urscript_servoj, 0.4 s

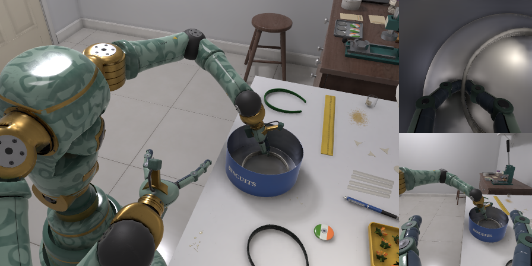R joints 51 46 -13 115 130 -68 48, 362 -91 1051, -4 100 -7, 100 5 7, 83, tips 0 -50 96, 0 49 97. L joints 90 65 -98 103 -117 59 -37, 472 277 767, 41 4 -91, 11 -99 1, 0, tips 0 2 96, 0 -6 96. Torso joints 253. Camera 525 -439 1436, -26 71 -65, 94 34 0
servoj([0.8987, 0.8022, -0.2271, 2.0051, 2.2744, -1.1918, 0.8456]) # right
rq_move(0) # right
set_thumb([0.000, -0.050, 0.096]) # right
set_index([0.000, 0.049, 0.097]) # right
servoj([1.5707, 1.1351, -1.7145, 1.7984, -2.0461, 1.0235, -0.6380]) # left
rq_move(255) # left
set_thumb([0.000, 0.002, 0.096]) # left
set_index([0.000, -0.006, 0.096]) # left
set_torso([0.253])

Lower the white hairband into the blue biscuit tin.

rq_move(229) # left
set_thumb([0.000, 0.010, 0.096]) # left
set_index([0.000, -0.012, 0.097]) # left
